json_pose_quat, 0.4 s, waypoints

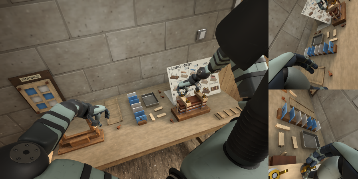R 494 -325 169, 0 1 -100, 89 46 0, 15, tips 11 26 105, 20 52 105, 6 54 106, -8 34 55. L 510 210 273, 0 0 -100, -54 84 0, 41, tips 13 -12 105, 20 -66 105, 5 -66 105, -8 -34 55. Base. Camera 30 253 779, 71 -35 -61, -52 -85 -12
{"right": {"position": [0.494, -0.325, 0.169], "rotation": [0.002, -0.521, -0.853, -0.004], "gripper": 0.015, "thumb": [0.011, 0.026, 0.105], "index": [0.020, 0.052, 0.105], "middle": [0.006, 0.054, 0.106], "ring": [-0.008, 0.034, 0.055]}, "left": {"position": [0.510, 0.210, 0.273], "rotation": [0.002, -0.279, 0.960, -0.001], "gripper": 0.041, "thumb": [0.013, -0.012, 0.105], "index": [0.020, -0.066, 0.105], "middle": [0.005, -0.066, 0.105], "ring": [-0.008, -0.034, 0.055]}, "base": [0.000, 0.000, 0.000]}

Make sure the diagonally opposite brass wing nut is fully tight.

{"right": {"position": [0.496, -0.324, 0.168], "rotation": [-0.001, -0.806, -0.591, -0.001], "gripper": 0.001, "thumb": [0.014, 0.028, 0.104], "middle": [0.005, 0.050, 0.105]}, "left": {"position": [0.511, 0.211, 0.273], "index": [0.020, -0.067, 0.105], "middle": [0.005, -0.067, 0.105]}, "base": [0.000, 0.000, 0.001]}
